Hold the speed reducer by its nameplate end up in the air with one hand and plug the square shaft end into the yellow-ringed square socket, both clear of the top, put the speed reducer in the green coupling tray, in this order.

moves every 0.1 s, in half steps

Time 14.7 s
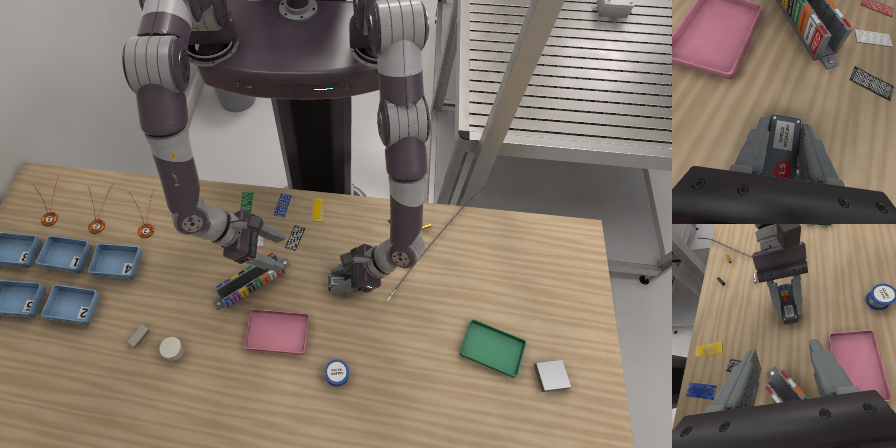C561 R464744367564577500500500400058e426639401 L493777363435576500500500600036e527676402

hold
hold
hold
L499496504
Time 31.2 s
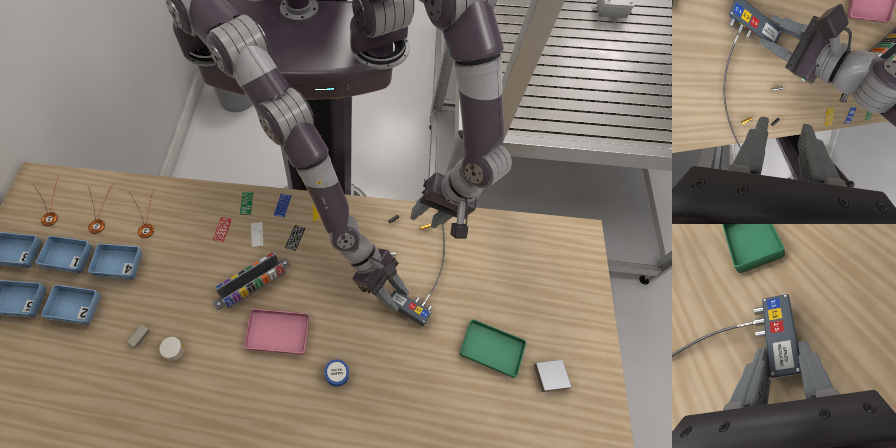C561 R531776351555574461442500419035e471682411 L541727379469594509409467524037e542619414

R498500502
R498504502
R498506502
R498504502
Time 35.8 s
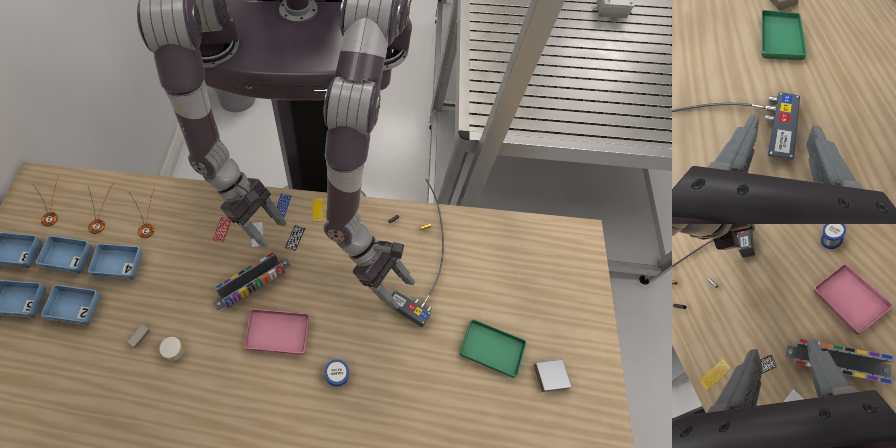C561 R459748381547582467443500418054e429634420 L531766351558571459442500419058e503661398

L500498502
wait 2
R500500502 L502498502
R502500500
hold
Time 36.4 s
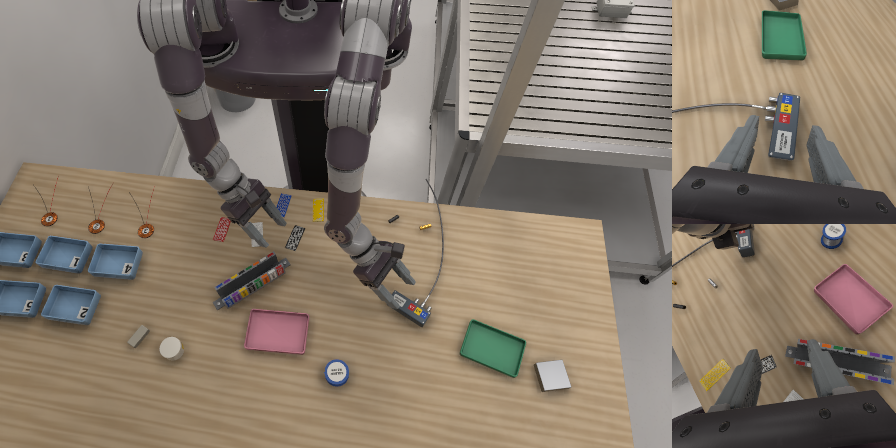C561 R459748381547582467443500418054e430635420 L532766351557571459442500419058e503661398

hold
hold
L498506500
L496514499500500500496
L496522499
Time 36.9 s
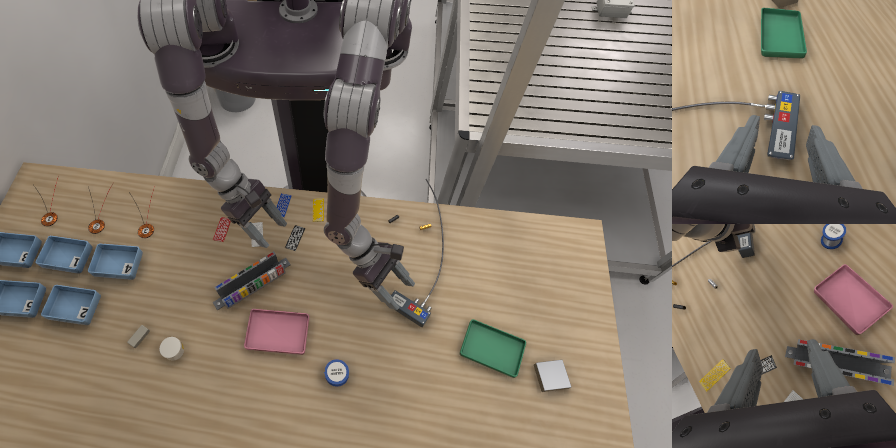C561 R459748381547582467443500418054e430635420 L531768350558571459442500419054e503662397

L496530501
L496534503498502500500
L498530502
L500522502
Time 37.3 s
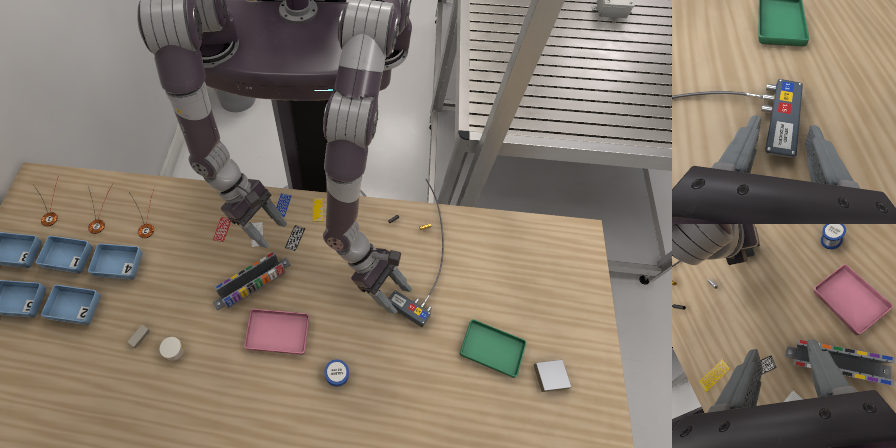C561 R459748381547582467443500418054e430635420 L531775350557571458441500419054e503670397

L500514502500500500500
hold
hold
hold
L500498502500500500460
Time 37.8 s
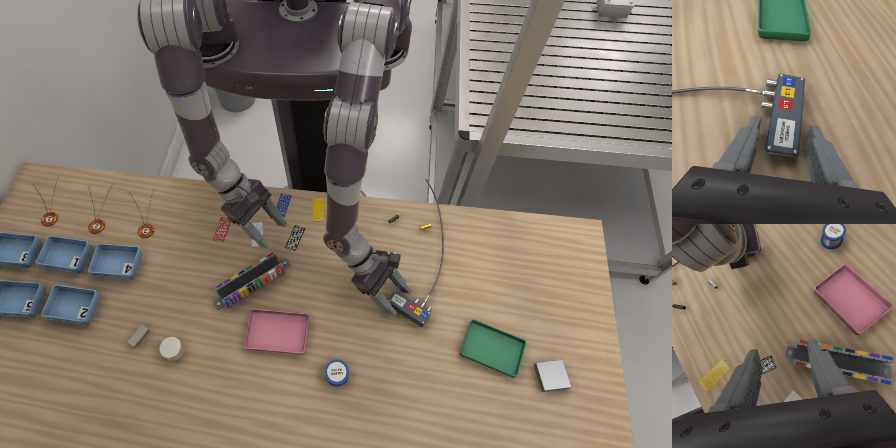C561 R459748381547582467443500418054e430635420 L531777350557571459441500419054e503672397

L500498502500500500460
L500498502500500500460
L500498502500500500490
L500498502498500500490
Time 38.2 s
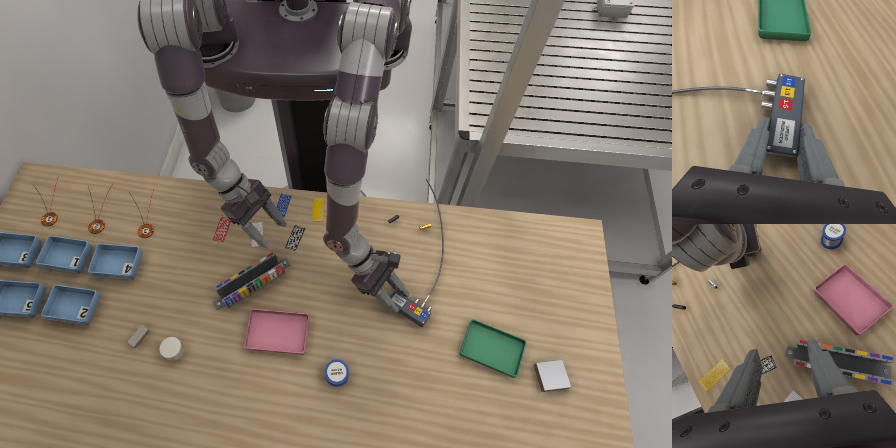C561 R459748381547582467443500418054e430635420 L531777350558571459441500419036e503672397

L500498502498500500490
hold
hold
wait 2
L500490502
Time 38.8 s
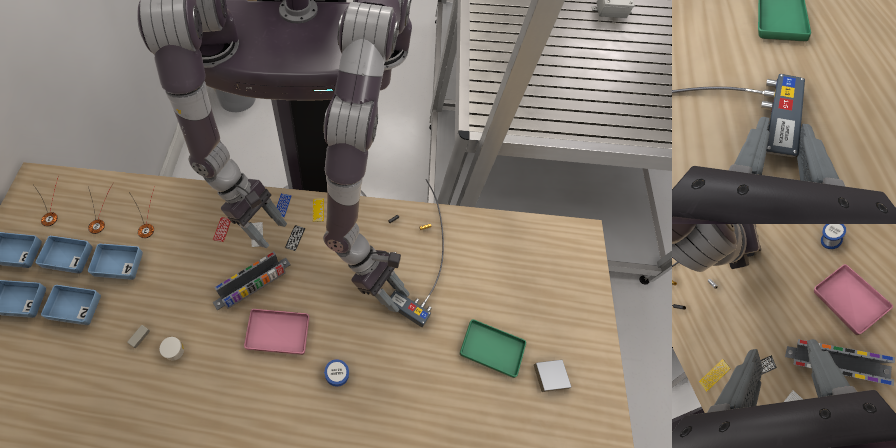C561 R459748381547582467443500418054e430635420 L531777350557571458441500419036e503672397

L500480502
L502464498
L508452497
L522450488500498498500
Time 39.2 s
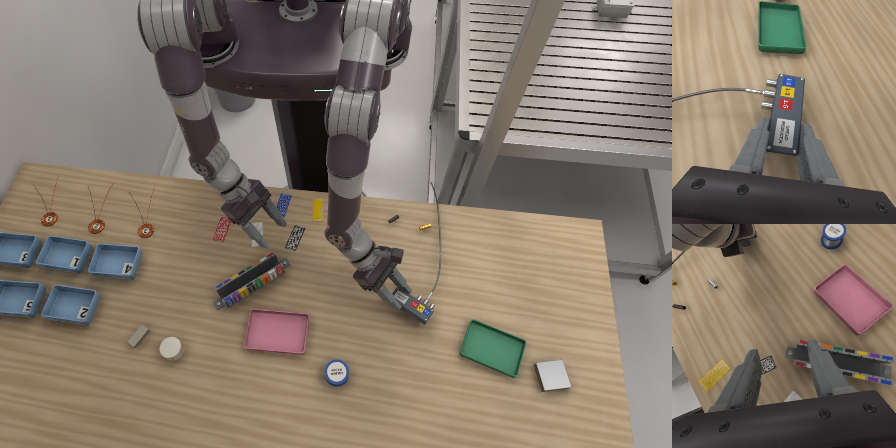C561 R459748381547582467443500418054e430635420 L532769349557571458441500419036e503665397

L541456479500496498500
L563470467500496500500
L580482458500494500500
L589488452500494498500
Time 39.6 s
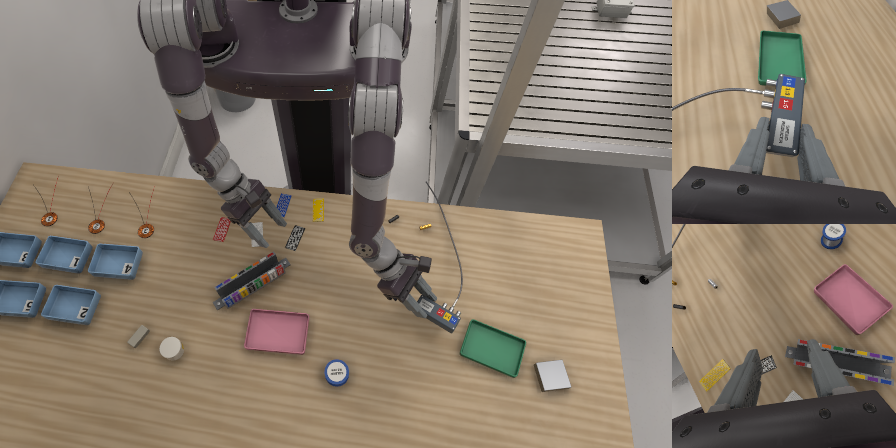C561 R459748381547582467443500418054e430635420 L547764341559571461445500417036e513661395

L593488449498494498500
L591490451498494498500
L589492454498494498500
L578498458498494498500
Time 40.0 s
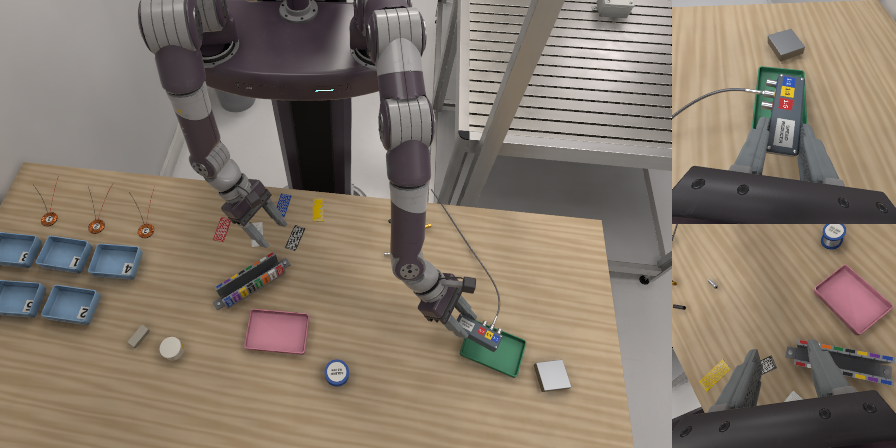C561 R459748381547582467443500418054e430635420 L567763329561571464449500414036e526666392

L563506465
L543516476500498498500
L524520488
L510516496498500498500
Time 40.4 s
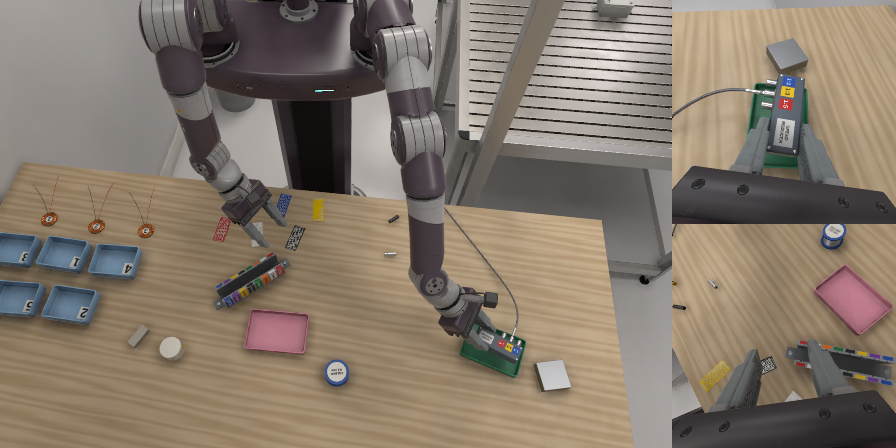C561 R459748381547582467443500418054e430635420 L576767325561571466451501413036e532675391

L500510500
L496506503
hold
hold
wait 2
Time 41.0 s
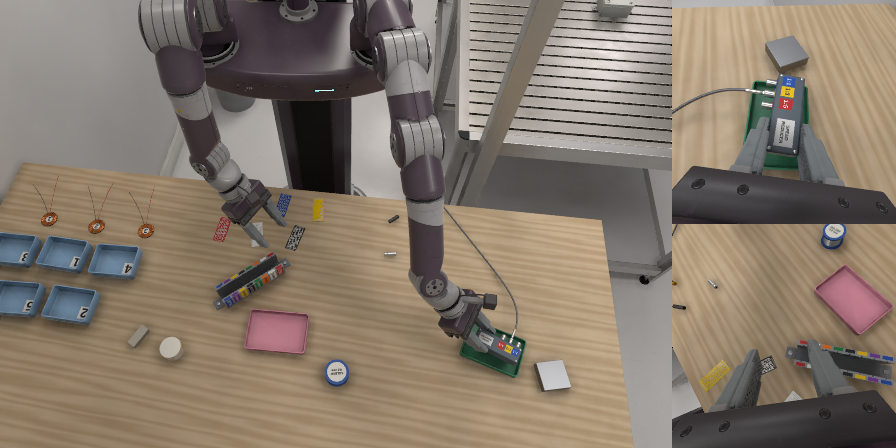C561 R459748381547582467443500418054e430635420 L576769324561571465450500413036e532678391

hold
hold
L496494503
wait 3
L498498502500498498500
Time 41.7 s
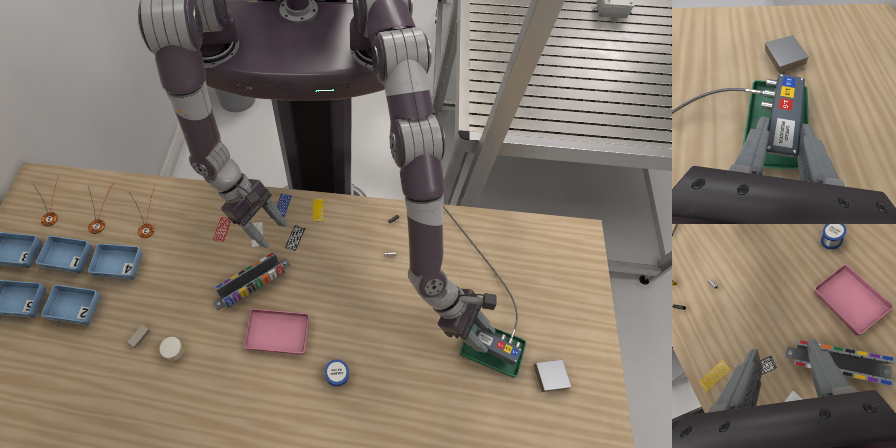C561 R459748381547582467443500418054e430635420 L576769324562571465451500413036e532678391

L498502502
L498506502500496498500
L500506502502496498500
L500506502502496498500
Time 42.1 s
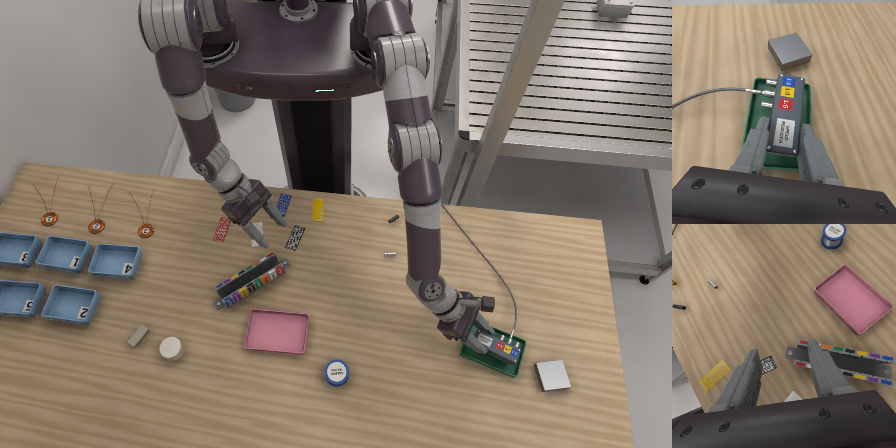C561 R459748381547582467443500418054e430635420 L576771324563570468453502412036e531681391

L498506502
L498506502
L498506502
L498506502
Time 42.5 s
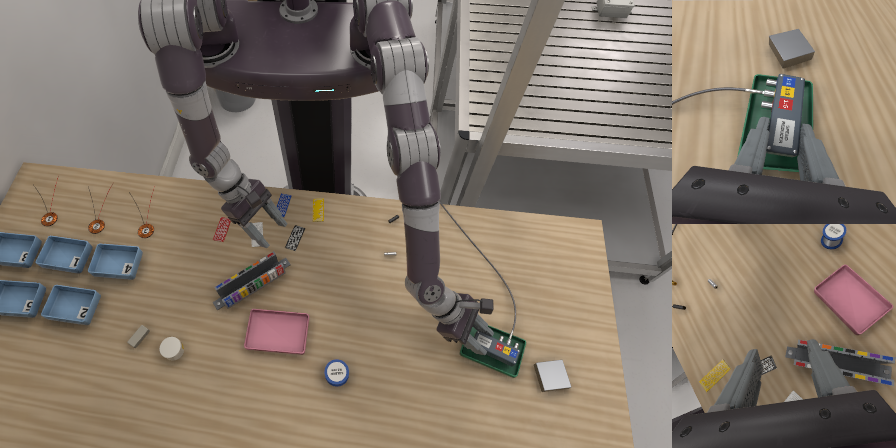C561 R459748381547582467443500418054e430635420 L576773324564570468454502411036e531684392

L498506502
L498504502
L499506504
L498506502
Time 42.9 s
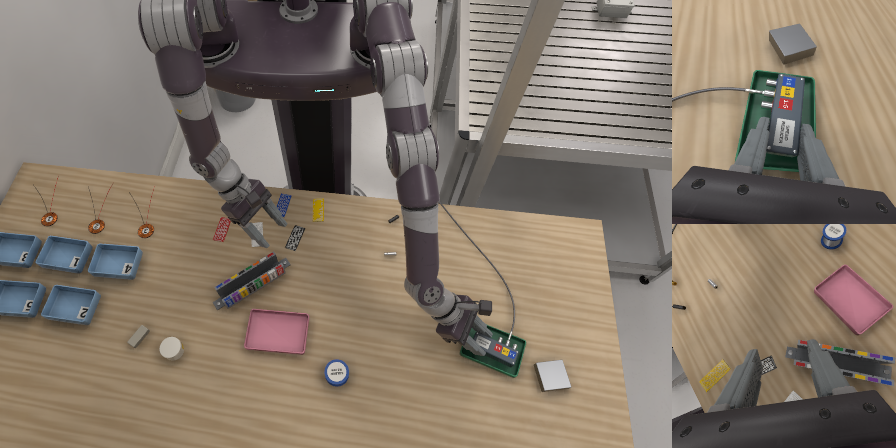C561 R459748381547582467443500418054e430635420 L576776324564570468454502411036e531687392

L498506502
L499496504
hold
hold
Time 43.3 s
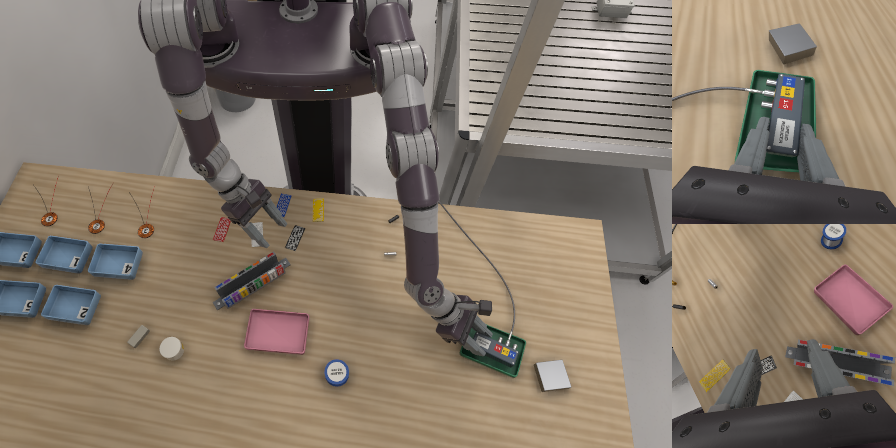C561 R459748381547582467443500418054e430635420 L576776324564570468454502411036e531688392

L498496502
hold
hold
L498496502500500500510
L498496502500500500508
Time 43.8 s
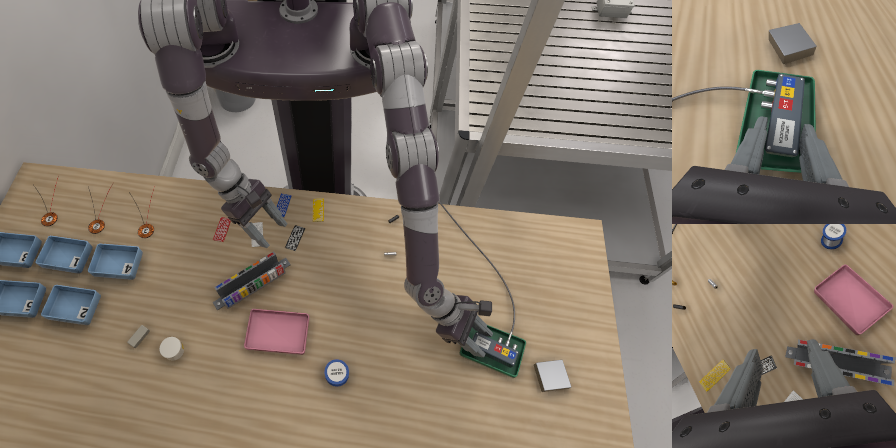C561 R459748381547582467443500418054e430635420 L576775324564570468454502411046e531688392

hold
hold
hold
L499492504
L499482504
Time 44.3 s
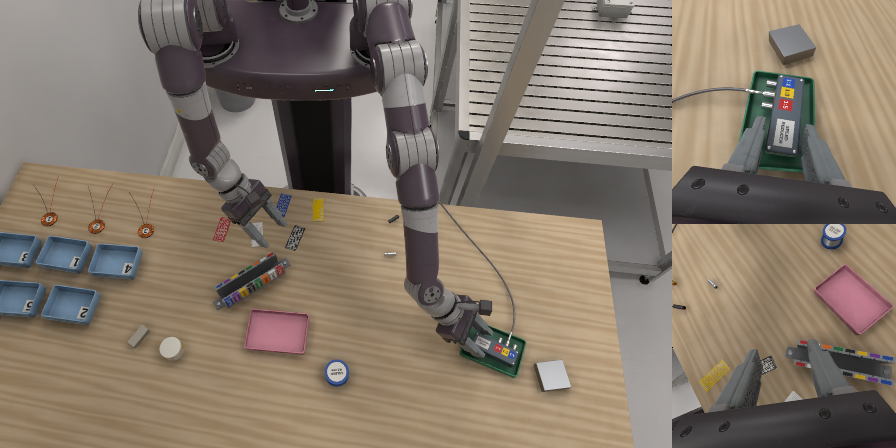C561 R459748381547582467443500418054e430635420 L576775324564570468454502411044e531687392

L499470504
L497458507
L493444516
L489432528500500500505
